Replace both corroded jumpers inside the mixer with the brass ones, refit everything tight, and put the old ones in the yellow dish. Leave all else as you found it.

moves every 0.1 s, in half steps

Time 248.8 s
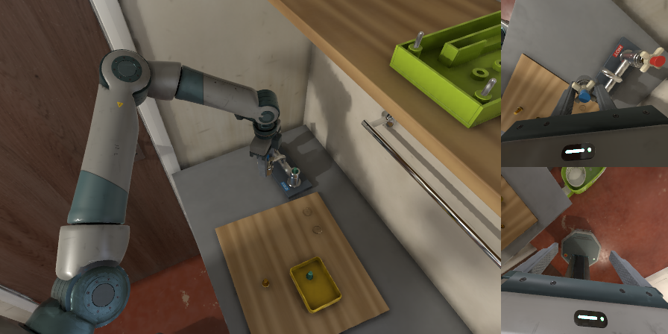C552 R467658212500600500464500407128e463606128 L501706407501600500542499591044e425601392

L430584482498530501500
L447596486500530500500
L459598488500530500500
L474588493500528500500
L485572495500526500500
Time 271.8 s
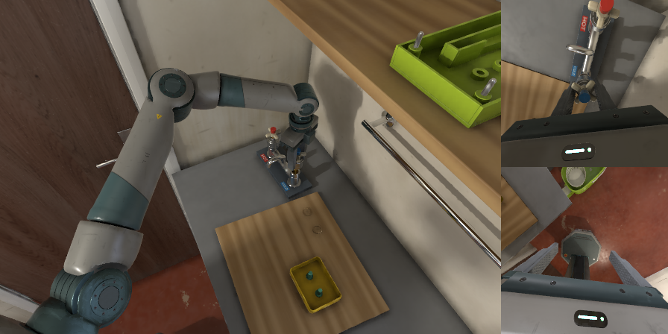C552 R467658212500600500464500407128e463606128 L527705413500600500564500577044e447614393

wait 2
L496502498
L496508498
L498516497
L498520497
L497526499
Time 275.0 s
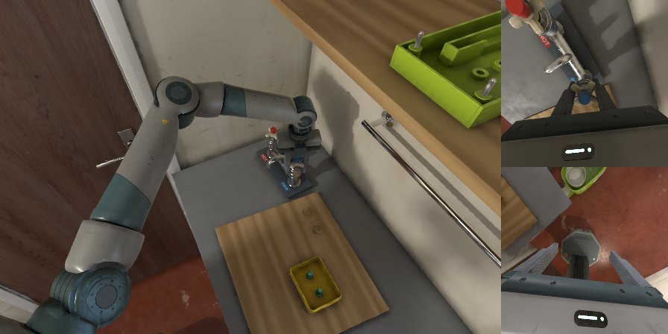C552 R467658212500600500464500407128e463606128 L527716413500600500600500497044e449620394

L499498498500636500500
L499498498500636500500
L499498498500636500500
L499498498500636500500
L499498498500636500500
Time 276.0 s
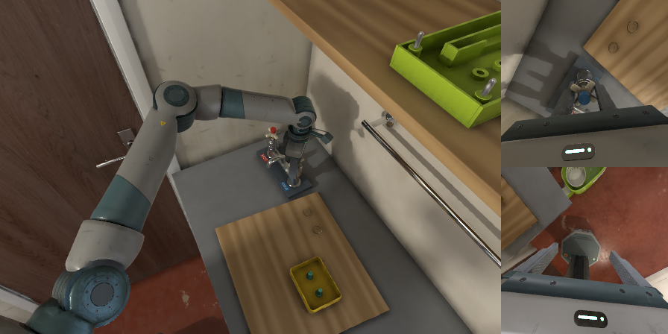C552 R467658212500600500464500407128e463606128 L527716413500600500457500410044e447624396

L499498498500636500500
L499498498500636500500
L499498498500636500500
L499498498500636500500
L499498498500630500500
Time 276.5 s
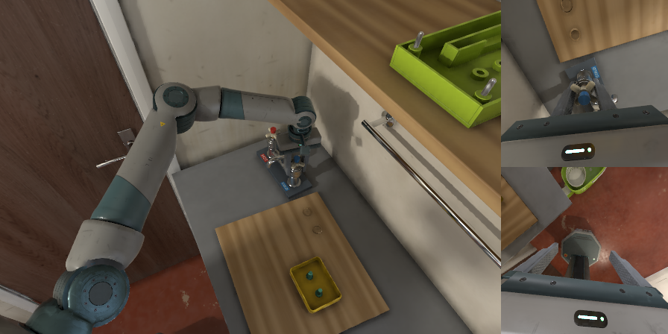C552 R467658212500600500464500407128e463606128 L527716413500600500401500487044e446626396

L499498498500608500500
L499498498500580500500
L499498498500548500500
hold
hold
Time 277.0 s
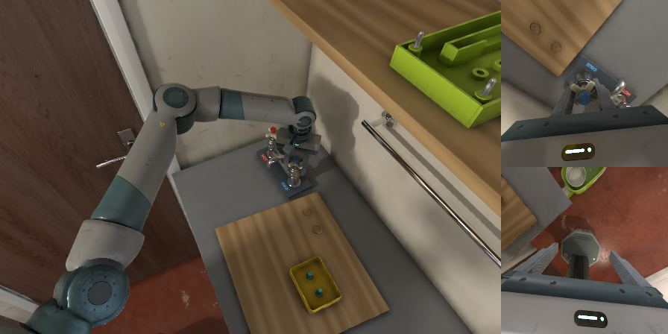C552 R467658212500600500464500407128e463606128 L527716413500600500405500532044e446626396

hold
hold
L499498498500500500523
hold
hold
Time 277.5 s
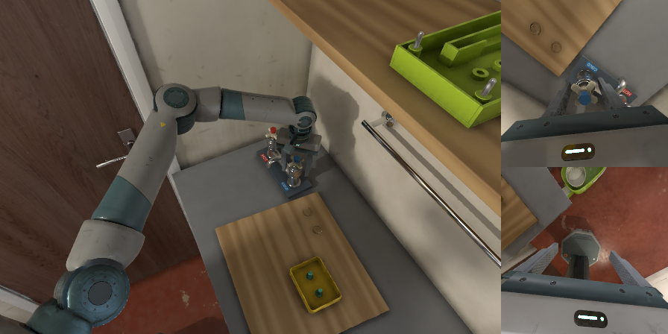C552 R467658212500600500464500407128e463606128 L528716413500600500405500532067e446626396

hold
L496498498500494500500
L497498499500456500500
L497498499500410500500
L497498499500378500500
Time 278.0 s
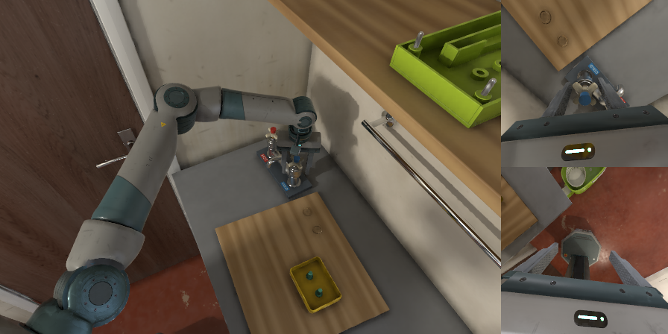C552 R467658212500600500464500407128e463606128 L528716413500600500400500501067e447626396

L497496499500366500500
L497496499500362500500
L497496499500360500500e504504500
L497496499500360500500
L496498498500362500500
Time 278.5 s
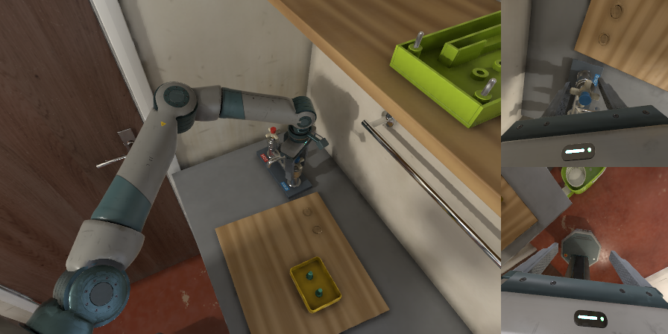C552 R467658212500600500464500407128e463606128 L527716413500600500447500415067e447625396

L496498498500362500500
L496496498500360500500
L497496499500360500500
L497496499500360500500
L497498499500362500500
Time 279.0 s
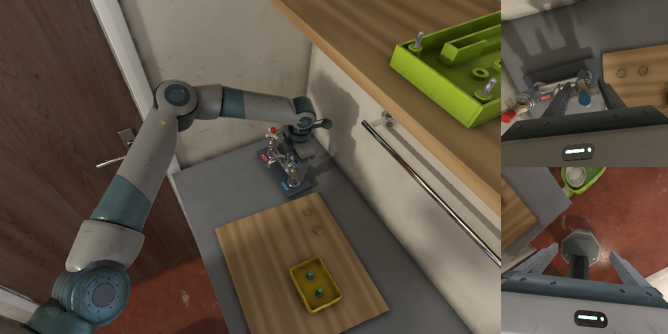C552 R467658212500600500464500407128e463606128 L527716413500600500546500411067e447623395

L497496499500362500500
L497498499500362500500
L497496499500360500500
L499498498500360500500
L497496499500360500500
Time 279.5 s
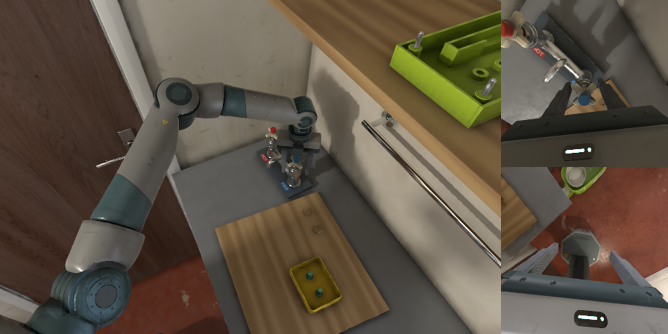C552 R467658212500600500464500407128e463606128 L527716413500600500600500494067e448621395

L496498498500362500500
L496496498499362498500
L499496498501362497500
L497496499502364499500
L497498499500388500500
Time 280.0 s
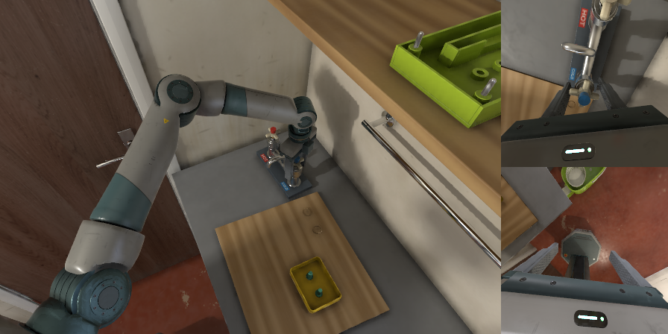C552 R467658212500600500464500407128e463606128 L527716413500600500558500582067e449618394

L497498499500418500500
L497498499500452500500
hold
hold
L497496499500500500460
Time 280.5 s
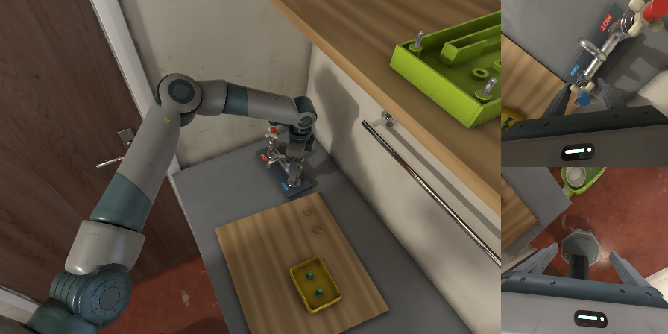C552 R467658212500600500464500407128e463606128 L527716413500600500532500595067e450617393

L499496498500500500460
L499496498500500500460
L499498498500500500490
L497498499502508499490
L497498499500546500490
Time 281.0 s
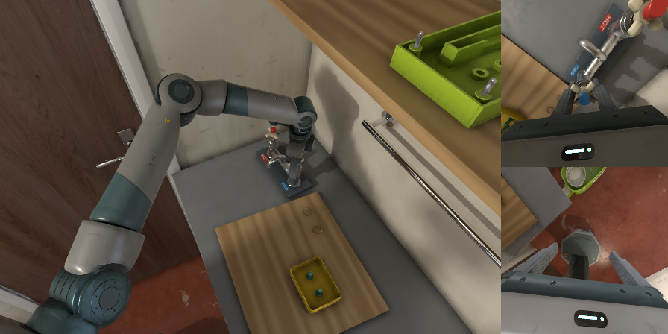C552 R467658212500600500464500407128e463606128 L527716413500600500535500594044e450618393

L497498499500590500500
L497498499499622498500
L497498499499634498500
L499498498499638498500
L499498498500640500500
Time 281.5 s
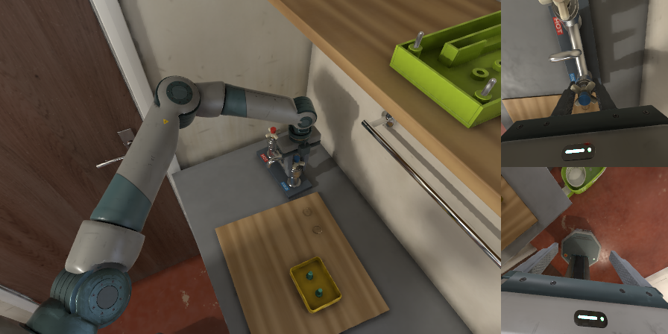C552 R467658212500600500464500407128e463606128 L527716413500600500595500531044e449620394

L499498498500640500500
L499498498499640498500
L499498498500640500500
L497498499500640500500
L497498499500638500500
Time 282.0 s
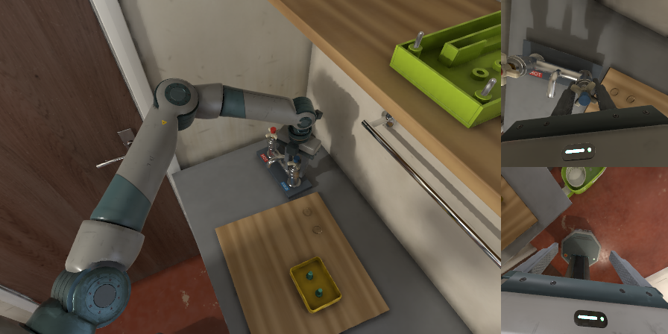C552 R467658212500600500464500407128e463606128 L527716413500600500575500434044e448622395

L497498499500638500500
L497498499500640500500
L499498498500640500500
L499498498500640500500
L499498498500640500500
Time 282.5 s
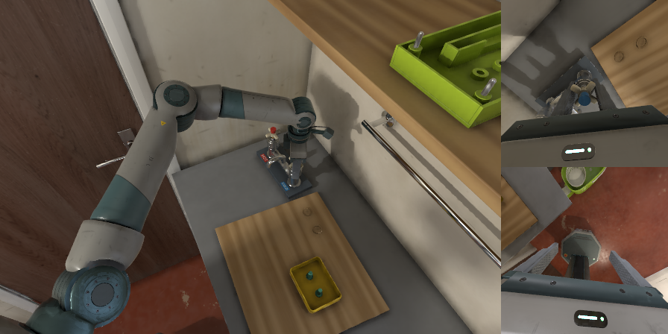C552 R467658212500600500464500407128e463606128 L527716413500600500482500402044e447624396

L497498499500640500500
L497498499500640500500
L497498499500638500500
L497498499500638500500
L497498499501640502500
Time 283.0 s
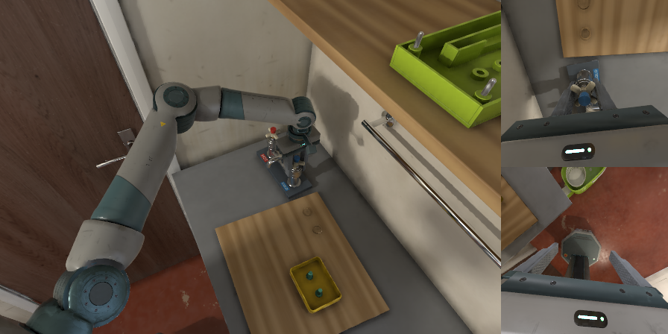C552 R467658212500600500464500407128e463606128 L527716413500600500406500465044e446625396

L497498499500636500500
L497498499500612500500
L497498499500582500500
L497498499500548500500
hold
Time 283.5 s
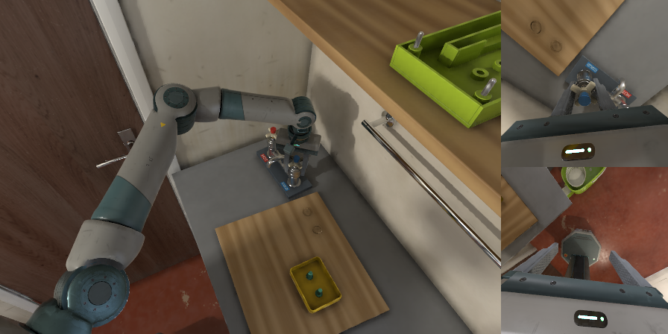C552 R467658212500600500464500407128e463606128 L527716413500600500405500531044e446627396

hold
hold
hold
L499498498500500500523
hold
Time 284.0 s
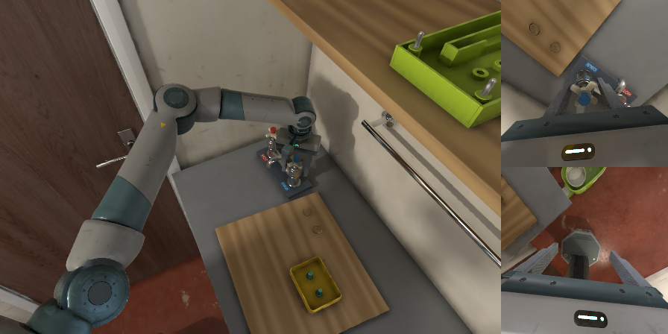C552 R467658212500600500464500407128e463606128 L527717413500600499405500532067e446627396

hold
hold
L496496498502492499500
L496496498502454499500
L497496499500410500500
L497498499500378500500
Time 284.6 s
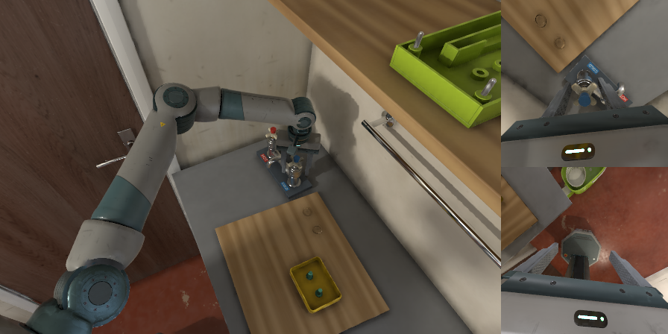C552 R467658212500600500464500407128e463606128 L527716413500600500400500510067e446626396

L497498499500366500500
L497498499500362500500
L497496499500362500500
L497496499500362500500
L497496499500362500500e504504500
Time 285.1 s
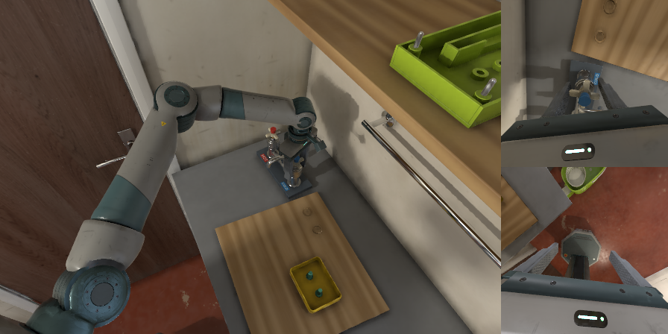C552 R467658212500600500464500407128e463606128 L527717413500600500439500421067e447624396

L497496499500360500500
L498498497500360500500
L498498497500360500500
L498498497500360500500
L497496499500360500500
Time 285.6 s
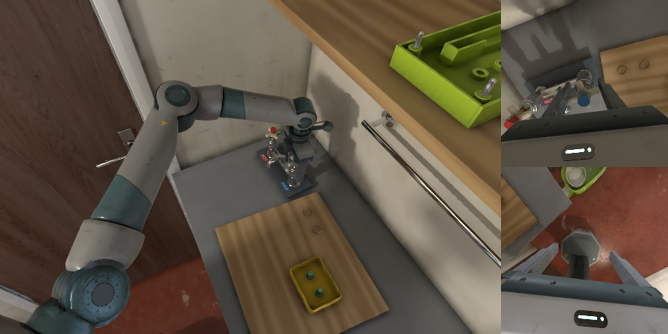C552 R467658212500600500464500407128e463606128 L527717413500600500537500407067e447624395

L497496499500362500500
L497496499500362500500
L497498499500362500500
L497498499500360500500
L497496499502360499500
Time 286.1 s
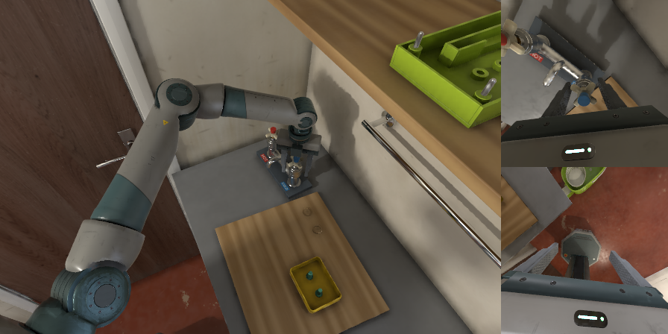C552 R467658212500600500464500407128e463606128 L527717413499600500599501484067e449622395

L497496499502360499500
L497496499502362499500
L496498498499362498500
L499498498499366498500
L497498499499388498500
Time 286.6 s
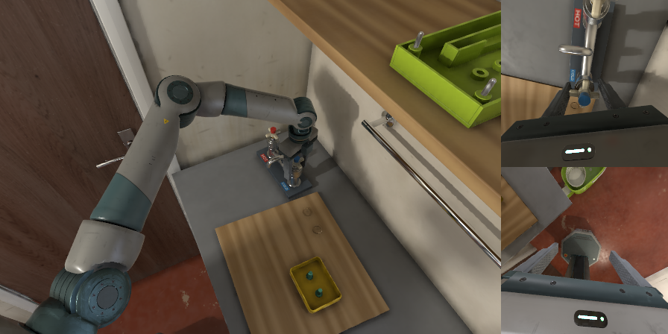C552 R467658212500600500464500407128e463606128 L527717413500600500565500576067e449619394

L497496499500418500500
L497496499500452500500
hold
hold
L497496499502498499460
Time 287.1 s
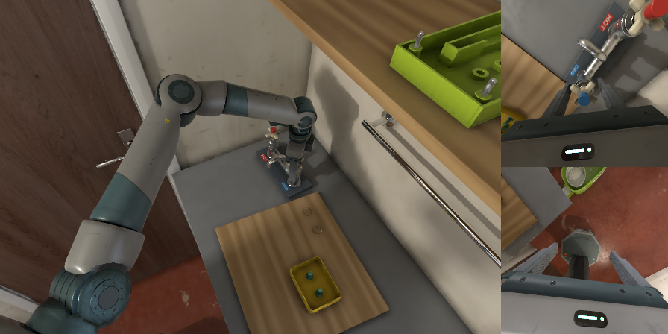C552 R467658212500600500464500407128e463606128 L527717413500600499532501595067e450618393

L497496499502500499460
L496496498500500500460
L497496499500500500490
L497496499500508500490
L497498499500546500490
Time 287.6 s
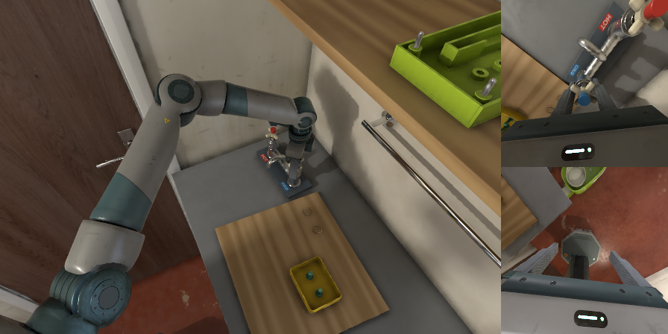C552 R467658212500600500464500407128e463606128 L527717413500600500535500594044e450618393

L497498499500590500500
L497498499500622500500
L497498499500636500500
L497498499500638500500
L497498499500640500500
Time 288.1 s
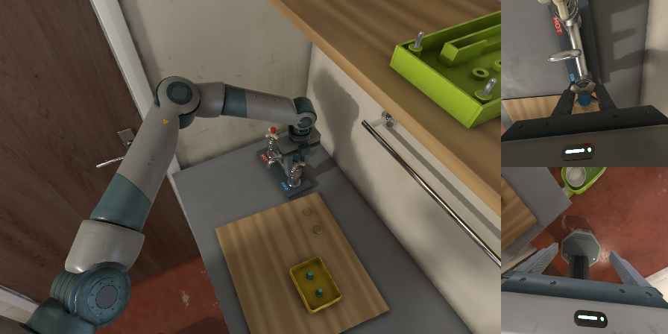C552 R467658212500600500464500407128e463606128 L527717413500600500595500531044e449620394

L497498499500640500500
L497498499500640500500
L497498499500638500500
L497498499500638500500
L497498499500640500500
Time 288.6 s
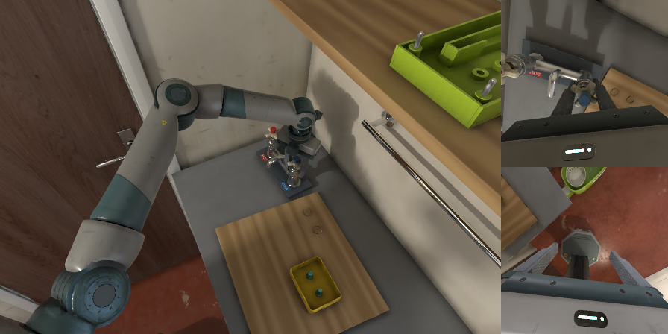C552 R467658212500600500464500407128e463606128 L527717413500600500575500434044e448622395

L497498499500640500500
L499498498500640500500
L499498498500640500500
L499498498500640500500
L499498498500640500500
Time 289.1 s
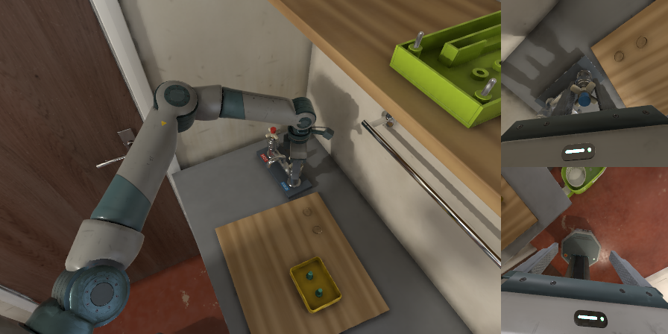C552 R467658212500600500464500407128e463606128 L527717413500600500482500402044e447624396

L499498498500640500500
L499498498500638500500
L499498498500638500500
L499498498500640500500
L499498498500640500500
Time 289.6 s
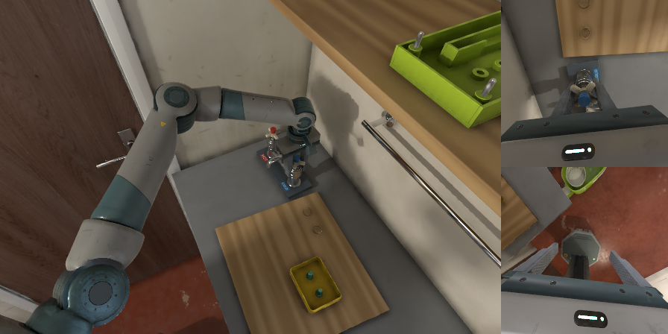C552 R467658212500600500464500407128e463606128 L527717413500600500406500465044e447626396

L499498498500636500500
L498498497500612500500
L498498497500582500500
L496498498500548500500
hold
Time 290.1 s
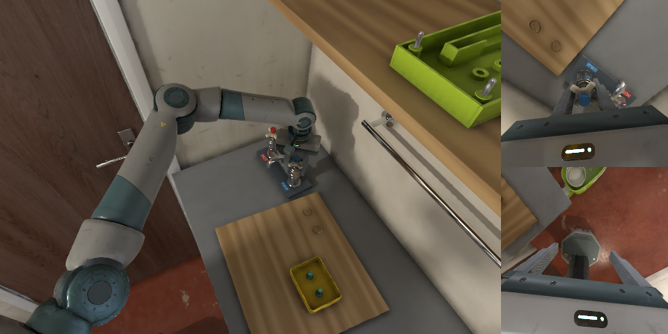C552 R467658212500600500464500407128e463606128 L527717413500600500405500531044e446626396

hold
hold
hold
L498498497500500500523
hold
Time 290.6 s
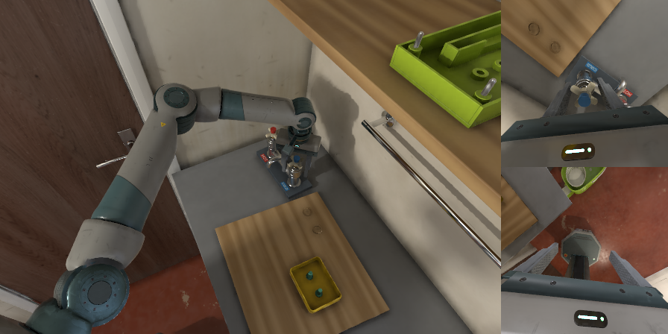C552 R467658212500600500464500407128e463606128 L527717413500600500405500532067e446626396

hold
L497496499
L497496499500492500500
L497496499500454500500
L497496499500410500500
L497498499500378500500
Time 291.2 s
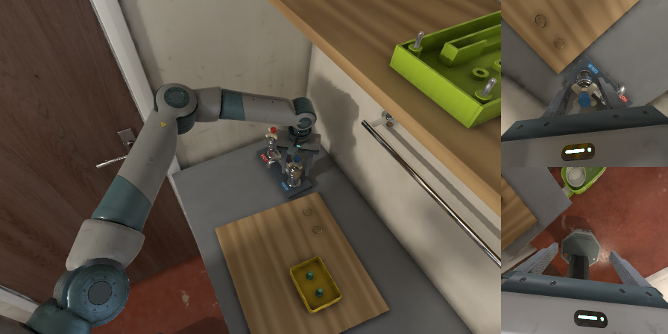C552 R467658212500600500464500407128e463606128 L527717413500600500401500510067e447626396

L497498499500366500500
L497496499500362500500e504504500
L497496499500362500500
L497496499500360500500
L497498499500360500500
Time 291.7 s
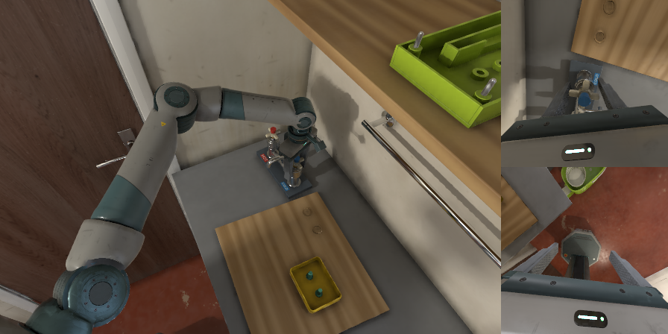C552 R467658212500600500464500407128e463606128 L527717413500600500439500421067e447625396

L497498499500360500500
L499498498500362500500
L497496499500362500500
L497496499500362500500
L497496499500360500500
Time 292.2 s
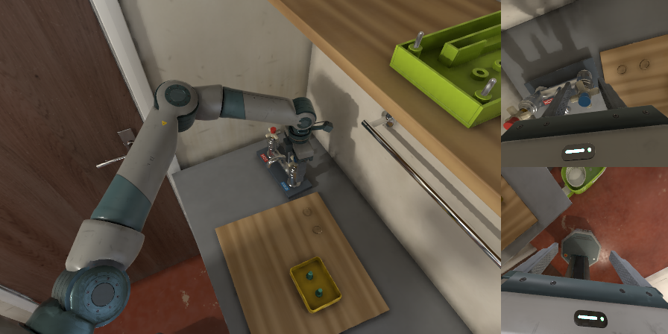C552 R467658212500600500464500407128e463606128 L527717413500600500536500407067e447624395

L497496499500360500500
L497496499500360500500
L497496499500360500500
L496498498500362500500
L499498498500362500500
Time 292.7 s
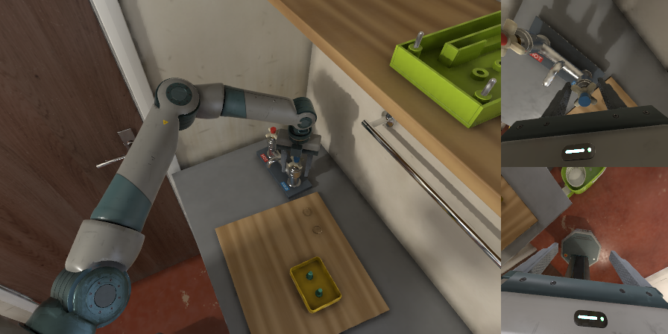C552 R467658212500600500464500407128e463606128 L527717413500600500599500484067e448621395

L499498498500362500500
L497496499500360500500
L496496498502360499500
L497496499502366499500
L498498497502388499500
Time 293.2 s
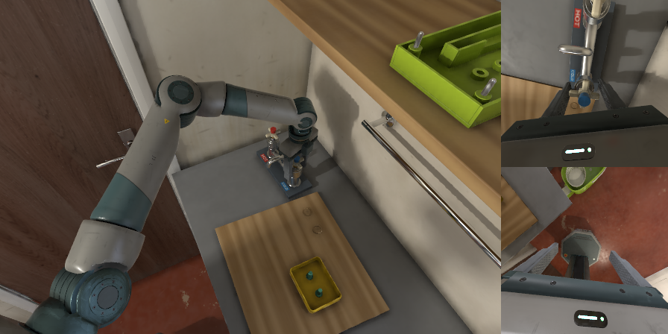C552 R467658212500600500464500407128e463606128 L527717413500600500565500576067e450619394

L497498499499418498500
L497498499499452498500
L497496499
hold
L499496498500500500460
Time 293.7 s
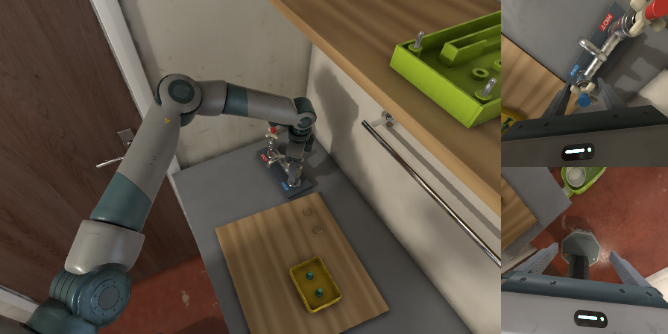C552 R467658212500600500464500407128e463606128 L527717413500600500532500595067e450618393

L497496499500500500460
L497498499500500500460
L497498499500500500490
L497498499500508500490
L497498499500546500490
